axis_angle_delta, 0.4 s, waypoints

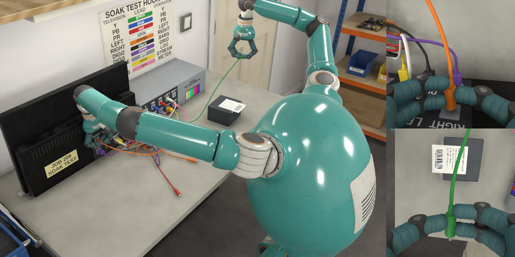R 450 -329 1125, 1 0 -100, 97 23 1, 5, tips 0 -12 128, 12 10 130, -12 11 131. L 651 285 932, 4 -18 -98, 5 98 -18, 4, tips 0 12 129, 12 -9 129, -12 -11 130. Base. Camera -317 931 1785, 52 -63 -57, -77 -64 1

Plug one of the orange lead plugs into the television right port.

right position: 0.1 0.0 -0.1; gripper: 0.0; thumb: 0.0 1.1 -0.6; index: 0.0 -1.0 -0.5; middle: 0.0 -1.1 -0.5
left position: 0.6 0.0 0.1; rotation: 0.56 -0.82 0.14 0.3; gripper: 0.0; thumb: 0.0 -1.3 -0.8; index: 0.0 1.0 -0.5; middle: 0.0 1.1 -0.6
base: 0.0 0.0 0.0
